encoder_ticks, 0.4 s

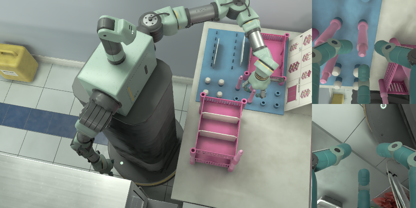R joints -26 11 -8 38 -141 18 118, -72 -290 479, -3 7 -100, 89 46 0, 40, tips 0 -28 147, 24 14 147, -24 14 147. L joints 89 48 -101 94 -119 93 -21, 517 296 1016, 0 0 -100, 78 -63 0, 36, tips 0 25 146, 23 -13 146, -23 -13 146. Torso joints 502. Base. Camera 525 -447 2428, -25 31 -92, 88 47 -8
1749,2174,1953,2484,441,2250,3394,40,0,-28,147,24,14,147,-24,14,147,3056,2597,894,3116,690,3102,1813,36,0,25,146,23,-13,146,-23,-13,146,502,0,0,2048

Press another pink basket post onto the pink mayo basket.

1749,2174,1953,2484,442,2250,3394,40,0,-28,147,24,14,147,-24,14,147,3008,2588,894,3098,672,3056,1833,12,0,13,147,13,-8,147,-14,-8,146,502,0,0,2048
